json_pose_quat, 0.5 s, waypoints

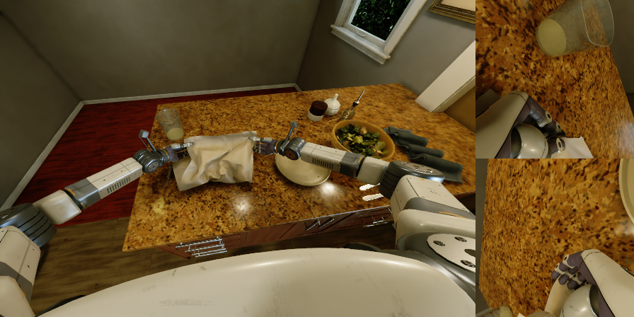R 645 -170 1029, 49 87 -7, 47 -32 -82, 60, tips 15 9 125, 21 85 125, 4 84 125, -12 83 122, -28 86 109. L 665 131 1032, 40 -91 -15, -60 -38 71, 0, tips 14 -41 125, 20 -51 126, 5 -48 126, -12 -47 122, -28 -90 109. Base. Head -9 53. Camera 123 -12 1597, 59 -9 -80, -16 -99 0
{"right": {"position": [0.645, -0.170, 1.029], "rotation": [0.580, -0.729, -0.034, -0.362], "gripper": 0.060, "thumb": [0.015, 0.009, 0.125], "index": [0.021, 0.085, 0.125], "middle": [0.004, 0.084, 0.125], "ring": [-0.012, 0.083, 0.122], "little": [-0.028, 0.086, 0.109]}, "left": {"position": [0.665, 0.131, 1.032], "rotation": [0.542, 0.745, -0.134, 0.365], "gripper": 0.000, "thumb": [0.014, -0.041, 0.125], "index": [0.020, -0.051, 0.126], "middle": [0.005, -0.048, 0.126], "ring": [-0.012, -0.047, 0.122], "little": [-0.028, -0.090, 0.109]}, "base": [0.000, 0.000, 0.000], "head": [-0.159, 0.926]}

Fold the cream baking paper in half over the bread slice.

{"right": {"position": [0.638, -0.190, 1.033], "gripper": 0.061, "thumb": [0.015, 0.008, 0.124], "middle": [0.004, 0.085, 0.125], "ring": [-0.012, 0.085, 0.122], "little": [-0.027, 0.087, 0.109]}, "left": {"thumb": [0.017, -0.059, 0.117], "index": [0.020, -0.038, 0.121], "middle": [0.004, -0.043, 0.123], "little": [-0.027, -0.090, 0.109]}, "head": [-0.161, 0.926]}
